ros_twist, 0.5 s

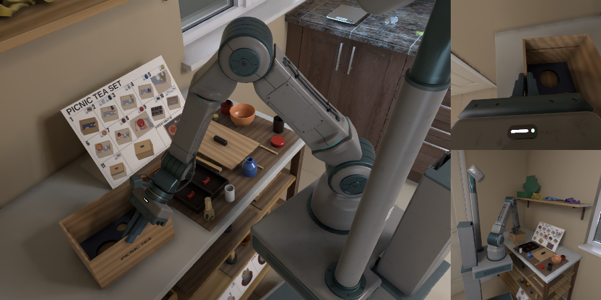R 340 472 128, -5 78 -62, 100 8 2, 6. Base. Camera -226 583 892, 59 -44 -68, -62 -78 -3

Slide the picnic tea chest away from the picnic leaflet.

twist: {linear: {x: -0.044, y: -0.040, z: -0.007}, angular: {x: 0.00, y: 0.00, z: -0.01}}
gripper: {position: 0.000}
cmd_vel: {linear: {x: 0.000, y: 0.000}, angular: {z: 0.000}}
